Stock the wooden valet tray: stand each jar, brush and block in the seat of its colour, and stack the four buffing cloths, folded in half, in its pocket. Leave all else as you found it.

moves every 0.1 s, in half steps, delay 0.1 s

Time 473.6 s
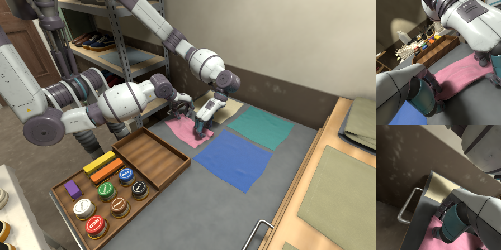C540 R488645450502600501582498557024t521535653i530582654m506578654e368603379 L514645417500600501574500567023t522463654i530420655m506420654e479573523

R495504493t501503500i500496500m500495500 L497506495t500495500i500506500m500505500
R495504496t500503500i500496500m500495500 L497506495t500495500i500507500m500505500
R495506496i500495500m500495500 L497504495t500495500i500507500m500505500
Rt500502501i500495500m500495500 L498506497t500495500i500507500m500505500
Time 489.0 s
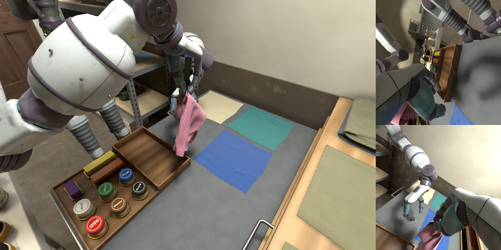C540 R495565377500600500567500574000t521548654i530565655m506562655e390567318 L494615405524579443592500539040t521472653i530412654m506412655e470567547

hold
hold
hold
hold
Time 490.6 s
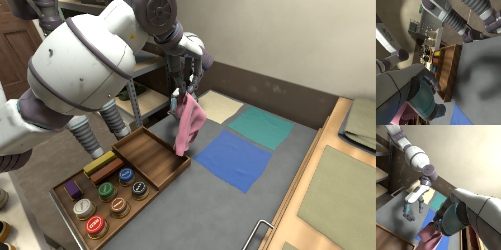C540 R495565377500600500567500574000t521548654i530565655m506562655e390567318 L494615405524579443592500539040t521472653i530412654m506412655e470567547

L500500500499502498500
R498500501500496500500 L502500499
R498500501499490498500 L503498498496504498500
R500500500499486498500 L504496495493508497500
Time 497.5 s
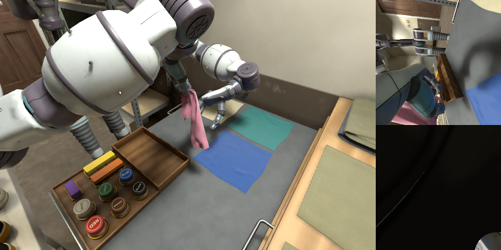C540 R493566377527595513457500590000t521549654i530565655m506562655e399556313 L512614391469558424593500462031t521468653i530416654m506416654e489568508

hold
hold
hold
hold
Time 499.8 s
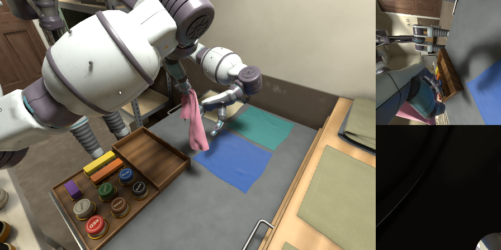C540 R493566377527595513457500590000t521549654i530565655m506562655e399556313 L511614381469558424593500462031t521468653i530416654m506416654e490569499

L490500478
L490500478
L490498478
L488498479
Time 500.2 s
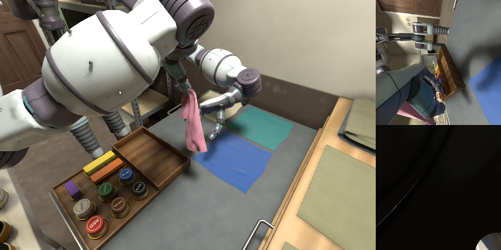C540 R493566377527595513457500590000t521549654i530565655m506562655e399556313 L509614376469558424593500462031t521468653i530416654m506416654e490570496

L486498480
L487498485
L490498490
L495500493
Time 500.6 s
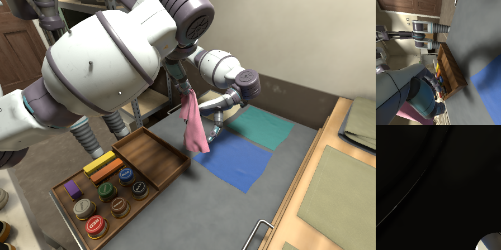C540 R493566377527595513457500590000t521549654i530565655m506562655e399556313 L507613373469558424593500462031t521468653i530416654m506416654e489570493

hold
hold
hold
hold
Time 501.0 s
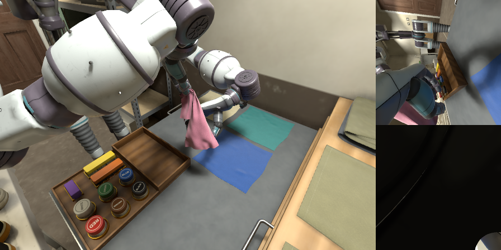C540 R493566377527595513457500590000t521549654i530565655m506562655e399556313 L506613372469558424593500462031t521468653i530416654m506416654e489571493

hold
hold
hold
hold
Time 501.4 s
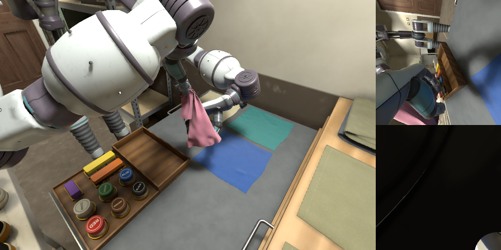C540 R493566377527595513457500590000t521549654i530565655m506562655e399556313 L506613372469558424593500462031t521468653i530416654m506416654e489571493

hold
hold
hold
hold
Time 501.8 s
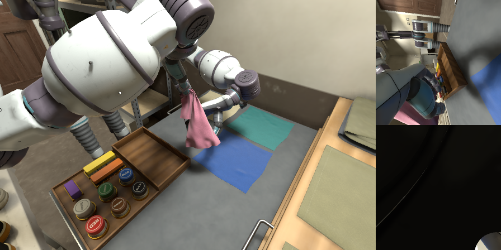C540 R493566377527595513457500590000t521549654i530565655m506562655e399556313 L506613372469558424593500462031t521468653i530416654m506416654e489571493

hold
hold
hold
hold
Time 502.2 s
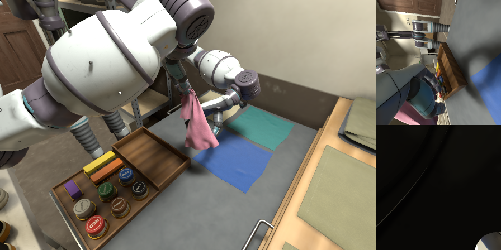C540 R493566377527595513457500590000t521549654i530565655m506562655e399556313 L506613372469558424593500462031t521468653i530416654m506416654e489571493

hold
hold
hold
hold
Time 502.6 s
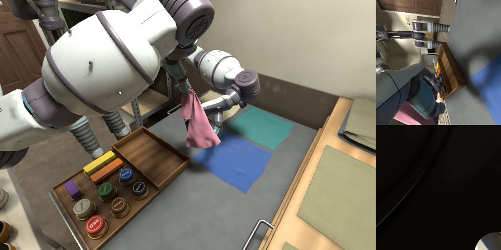C540 R493566377527595513457500590000t521549654i530565655m506562655e399556313 L506613372469558424593500462031t521468653i530416654m506416654e489571493

hold
hold
hold
L502500506
L505500511
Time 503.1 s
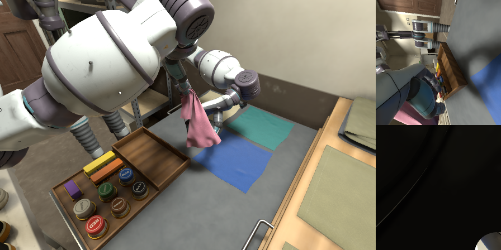C540 R493566377527595513457500590000t521549654i530565655m506562655e399556313 L506613372469558424593500462031t521468653i530416654m506416654e489571493

L512500524e507492520
L517500535
R501500502500502500500 L522500546
R502500503498506501500 L526500550502498499500
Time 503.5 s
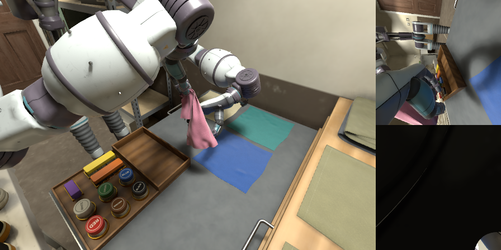C540 R493566377527595513457500590000t521549654i530565655m506562655e399556313 L508613376469558424593500462031t521468653i530416654m506416654e490569496

R502500503498512504500 L526498555506492498500
R503500505496518505500 L526498555509488496500
R505500507497522507500 L525498553514480495500
R507500507497526507500 L526498550518476495500
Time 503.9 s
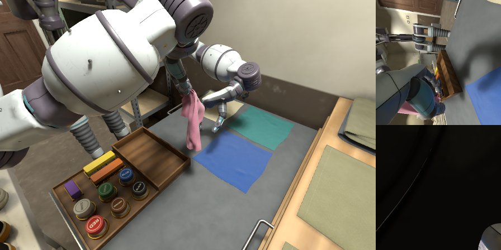C540 R494566377526596510464500593000t521549654i530565655m506562655e399556313 L514613387474561425594500467031t521468653i530416654m506416654e490568505

R507500507499528508500 L524498552522472497500e500480563
R507502507499528508500 L526498550522472497500
R509504509499528508500 L526498550522470497500
R510506510499528508500 L526498548522472500500
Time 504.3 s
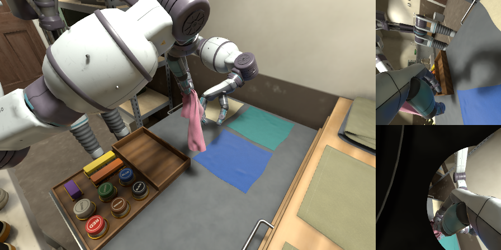C540 R495566379522597504482500598000t521549654i530565655m506562655e399557313 L519613397490572431599500485031t521468653i530416654m506416654e490565518

R512508514500528507500 L525500546523472501500
R513512515500528507500 L524504542523472501500
R514518520500528507500 L522508536523472501500
R516522523500528507500 L522510531524472503500
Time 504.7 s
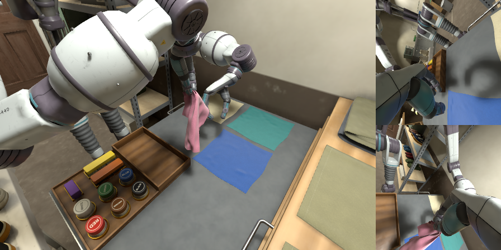C540 R497568381516599500501500600000t521549654i530565655m506562655e399558315 L525614407503582443600500505031t521468653i530416654m506416654e489561526

R517522525501528504500 L523512530523472506500
R520522525501528504500 L522514528523472506500
R519522523501530504500 L524514527522472507500
R519522523502530506500 L524512527522472507500
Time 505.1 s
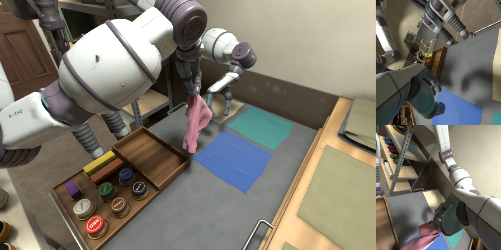C540 R500572386511599497521500598000t521549654i530565655m506562655e400562318 L530617414510590458597500524031t521468653i530416654m506416654e490559529

R516522523503528505500 L525514529523472508500
R519522523502528503500 L522516528521472510500
R517524525502528503500 L524516527522472511500
R519528528503528505500 L524516527521474512500
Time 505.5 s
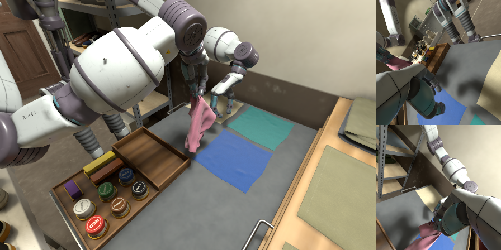C540 R504577390506600497540500592000t521549654i530565655m506562655e400565322 L534620420511596475590500543031t521468653i530416654m506416654e491557530

R517536532503528505500 L523512523518476512500
R517540535502526503500 L519512521514480510500
R512542535501524502500 L513508515510484508500
R506542537503520500500 L507504510507490503500
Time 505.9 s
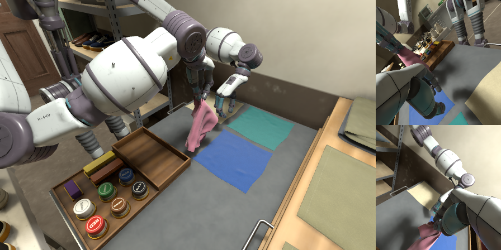C540 R507583396502600498557500582000t521549654i530565655m506562655e401570327 L539623426507599489582501557031t521468653i530416654m506416654e492556529

R498540538503516500500 L503500505503496500500e505492504
R486540539500510500500 L501500502
R479534539500506500500 L500500500500500500500
R471532539500504500500
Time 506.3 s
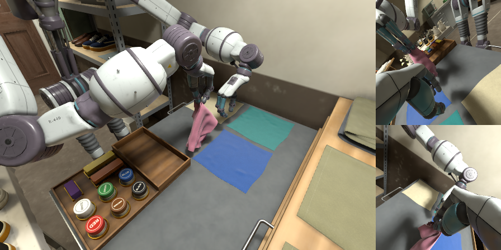C540 R507591404500600500566500575000t521549654i530565655m506562655e399575333 L540623427506600493579500561031t521468653i530416654m506416654e493555529

R466530538
R463528538
R465528537
R465530537
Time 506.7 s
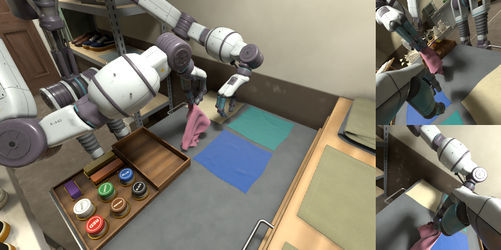C540 R501598412500600500567500574000t521549654i530565655m506562655e394580336 L540624427506600493579500561031t521468653i530416654m506416654e493555529

R465532534
R467534533
R466538531
R467540530
